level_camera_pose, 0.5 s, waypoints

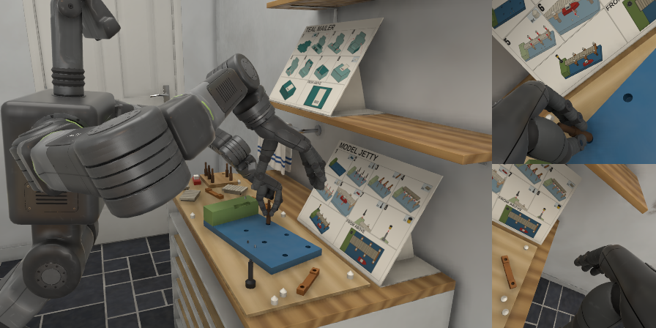R 77 242 717, 0 100 0, 98 0 18, 96, tips 15 -12 123, 21 106 124, 4 106 125, -13 107 122, -28 104 102. L 71 470 1118, -1 100 0, -94 -1 -34, 4, tips 15 -35 124, 24 -51 125, 6 -58 125, -10 -43 56, -22 -42 51. Base. Camera 1295, 0 27 96, 100 0 0
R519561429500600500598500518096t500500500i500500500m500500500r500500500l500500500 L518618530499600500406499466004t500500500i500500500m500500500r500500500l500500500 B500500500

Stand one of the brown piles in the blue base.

R519560429 L517618530499600500406499466000t500491498i499503499m499508496r500501500
